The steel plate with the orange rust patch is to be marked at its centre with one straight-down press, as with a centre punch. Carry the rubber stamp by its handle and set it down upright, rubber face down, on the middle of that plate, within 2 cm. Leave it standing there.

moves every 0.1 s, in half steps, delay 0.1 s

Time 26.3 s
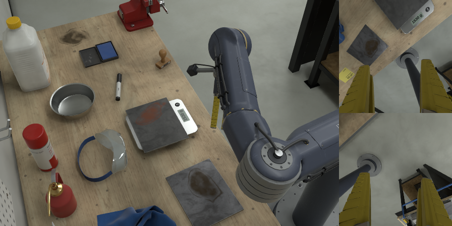C550 R613708619500600500528500596110e565666550 L535712433500600500522500598110e544658347

hold
L494502513
L487504533501500502500
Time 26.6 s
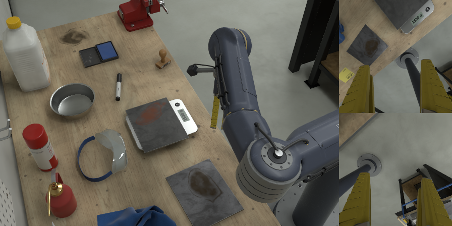C550 R613708619500600500528500596110e565666550 L535712433500600500522500598110e544658348

L475508562
L465510585501500504500
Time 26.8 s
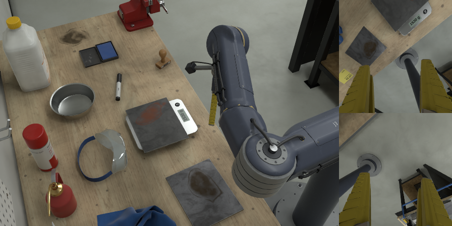C550 R613708619500600500528500596110e565666550 L533713437500600500522500598110e543658350

L460512598500500506500
L459512603
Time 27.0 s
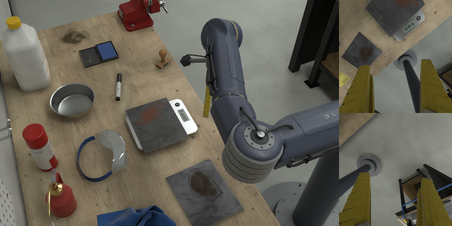C550 R613708619500600500529500596110e565666550 L529714447498600500522500598110e538658358

L458512603502500506500
L458512603502500506500
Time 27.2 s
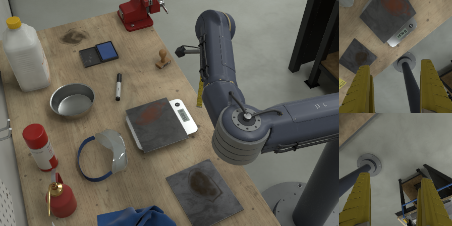C550 R613708619500600500529500596110e565666550 L525715457497600500522501598110e534658369

L458512603502500506500
L458512603502500506500
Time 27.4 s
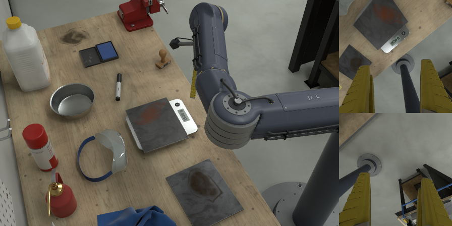C550 R613708619500600500528500596110e565666550 L521716468495600500522501598110e531658379

L458514603503500507500e484514599
L458514603
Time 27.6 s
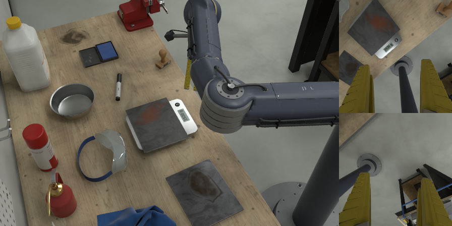C550 R613708619500600500529500596110e565666550 L516717478494600501522500598110e529658389

L458514603502500506500
L458512603503500507500
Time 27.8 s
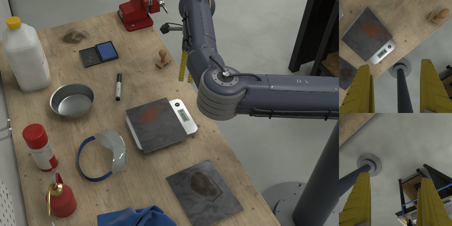C550 R613708619500600500528500596110e565666550 L512719489493600501522500598110e527660400

L458512603503500507500
L458512603503500507500
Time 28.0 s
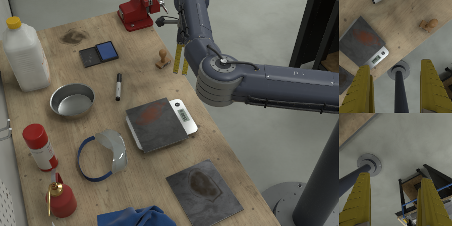C550 R613708619500600500528500596110e565666550 L508720500491600502522500598110e527660411

L457514602
L457518602502500506500e521520610
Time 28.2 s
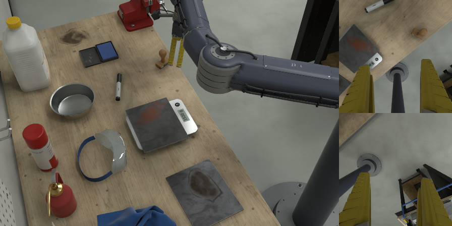C550 R613708619500600500529500596110e565666550 L502722513489599502522500598110e529661428

L459522601503500507500e529526614
L459528601501500508500e536528617
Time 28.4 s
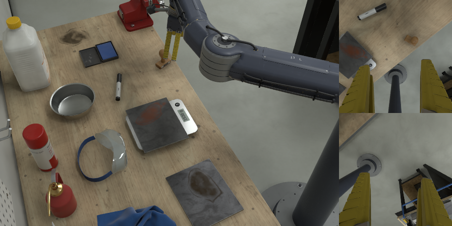C550 R613708619500600500528500596110e565666550 L498724523488599503521500598110e532664440

L463532590501500508500
L470538575
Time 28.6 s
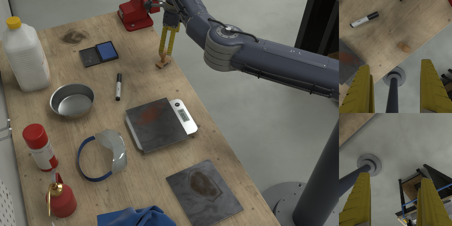C550 R613708619500600500529500596110e565666550 L495726531486599503521500598110e534665446

L477538555502500506500
L483536537502500506500
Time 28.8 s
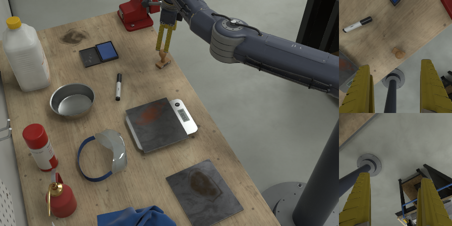C550 R613708619500600500528500596110e565666550 L492731539485599503521500598110e541670461

L489524520
hold
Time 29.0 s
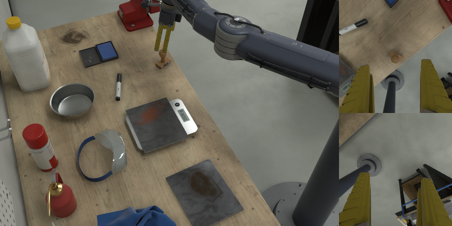C550 R613708619500600500528500596110e565666550 L491734541484599503521500598110e543671464

hold
hold
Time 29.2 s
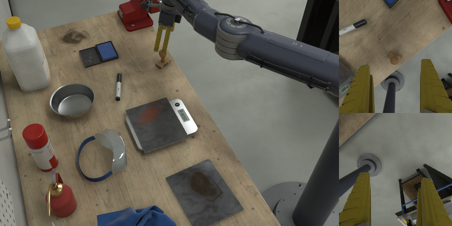C550 R613708619500600500528500596110e565666550 L491734542483599503521500598110e543672465

L498502501501500502460
L497514499500500500460
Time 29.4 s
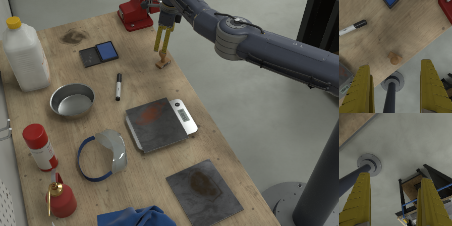C550 R613708619500600500528500596110e565666550 L491734542483598504521500598110e543672465

L494532496500500500460
L494550496
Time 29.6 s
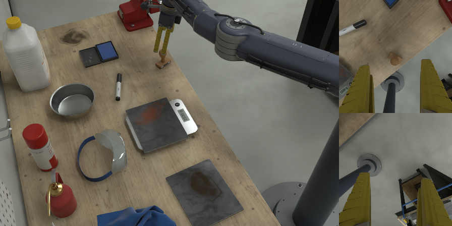C550 R613708619500600500529500596110e565666550 L490737541483598504521500598110e543674465

L494558496
L495556498500500500460
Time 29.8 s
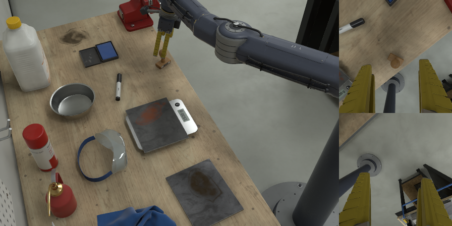C550 R613708619500600500529500596110e565666550 L490742541483598504522500598099e543675465

L496542500501500502460
L498528501501500502460
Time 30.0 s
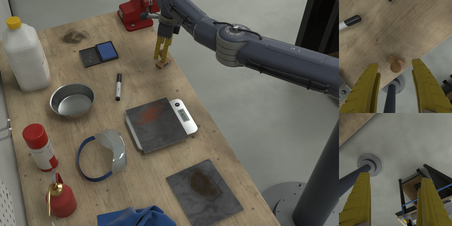C550 R613708619500600500529500596110e565666550 L489748541483598504521500598071e544680466

L498518501501500502460
L498510501500500500460
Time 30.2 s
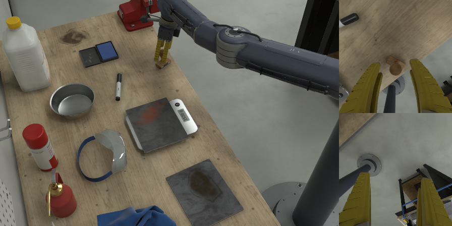C550 R613708619500600500529500596110e565666550 L489750541482598504521500598071e544681466

L500504500500502500460
hold
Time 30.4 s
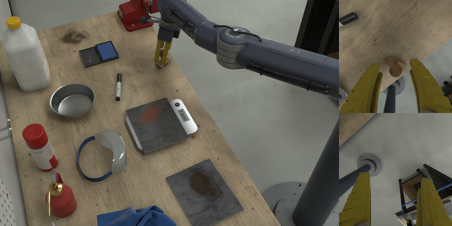C550 R613708619500600500528500596110e565666550 L489751541482598504521500598071e545682466

L500498500500500500500
L500498500500498500460
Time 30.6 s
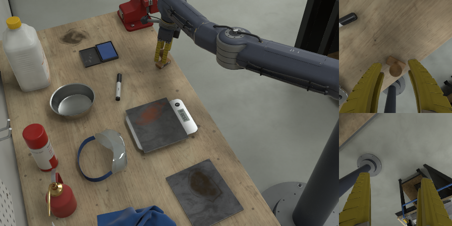C550 R613708619500600500528500596110e565666550 L489750541482598504522500598051e545682466

L500500500500500500460
L500502500500500500462
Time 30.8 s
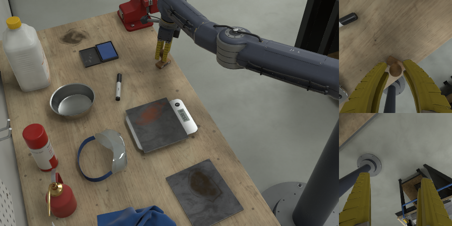C550 R613708619500600500528500596110e565666550 L489750541482598504522500598031e545682466

hold
hold
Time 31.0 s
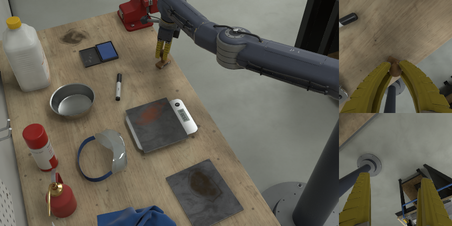C550 R613708619500600500528500596110e565666550 L489750541482598504522500598018e545682466

L500478500
L500452496
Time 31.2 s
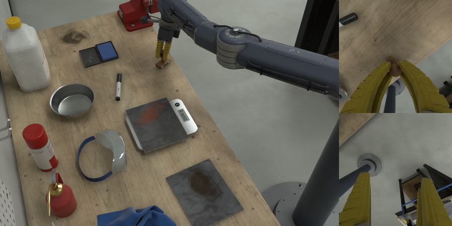C550 R613708619500600500528500596110e565666550 L489750541482598504522500598017e545682466

L499424477
L496418452
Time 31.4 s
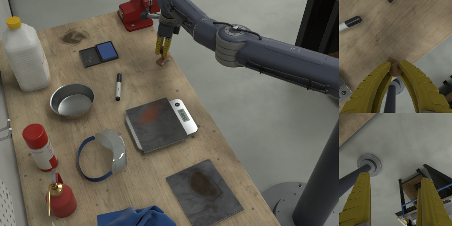C550 R613708619500600500529500596110e565666550 L489744541482598504522500598017e544679465

L494440421e447464396
L493472397
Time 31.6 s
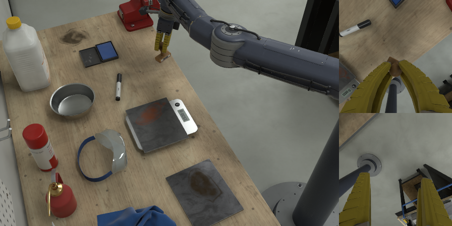C550 R613708619500600500528500596110e565666550 L488736535481598504522500598017e539673458

L492496383
L491500381500500496500
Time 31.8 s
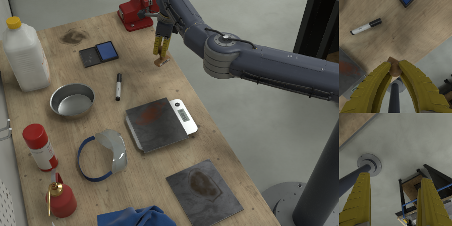C550 R613708619500600500528500596110e565666550 L488734524481598504522500598017e534671445

L493500382
L492500383
